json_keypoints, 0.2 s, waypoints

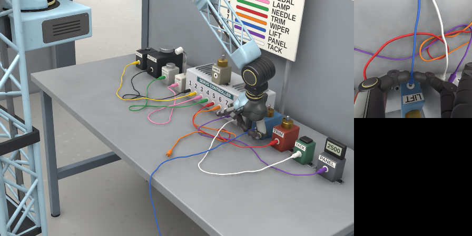R 719 -282 36, 24 20 -95, 11 97 23, 6, tips 0 -18 157, 30 124 157, 0 11 160, -30 126 155. Camera -596 -1159 866, 65 61 -45, 70 -72 4
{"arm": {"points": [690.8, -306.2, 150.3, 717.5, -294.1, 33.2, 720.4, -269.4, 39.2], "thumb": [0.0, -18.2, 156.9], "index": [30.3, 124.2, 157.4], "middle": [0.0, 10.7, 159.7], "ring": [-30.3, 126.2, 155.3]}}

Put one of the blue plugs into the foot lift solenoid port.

{"arm": {"points": [693.1, -306.8, 150.2, 720.4, -292.2, 33.9, 722.7, -272.8, 38.6], "thumb": [0.0, -6.5, 149.7], "index": [30.3, 127.3, 154.2], "middle": [0.0, -11.0, 145.3], "ring": [-30.3, 126.2, 155.2]}}
